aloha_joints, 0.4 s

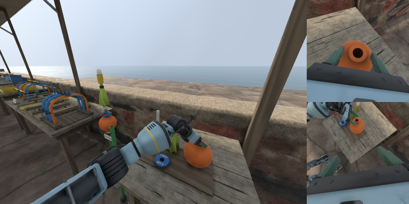R joints 13 134 33 90 -30 67 -42, 524 -291 492, 36 46 -81, 86 -50 10, 110. L joints 95 8 -49 60 -122 59 -11, 737 -6 186, 50 -55 -66, -74 -67 0, 76. Torso joints 380. Base. Head 24 20. Camera 209 38 584, 86 38 -34, 41 -91 0
[1.663, 0.137, -0.862, 1.055, -2.121, 1.030, -0.191, 0.69, 0.221, 2.339, 0.577, 1.569, -0.520, 1.172, -0.729, 1.00, 0.380, 0.000, 0.000, 0.000, 0.419, 0.349]

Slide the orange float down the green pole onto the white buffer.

[1.664, 0.121, -0.865, 1.023, -2.123, 1.012, -0.203, 0.69, 0.221, 2.339, 0.577, 1.569, -0.520, 1.172, -0.730, 1.00, 0.380, 0.000, 0.000, 0.000, 0.418, 0.349]
